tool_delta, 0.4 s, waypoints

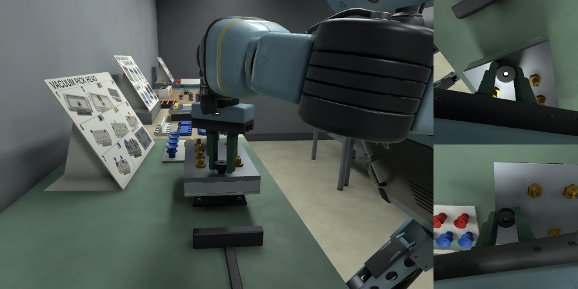R -10 201 799, -1 100 -1, 34 -1 -94, 28. L 11 201 556, 0 100 1, -87 0 49, 28. Base. Camera 309, 0 28 96, 100 0 0

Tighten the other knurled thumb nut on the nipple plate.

R500500500501500601492 L500500500500500602492
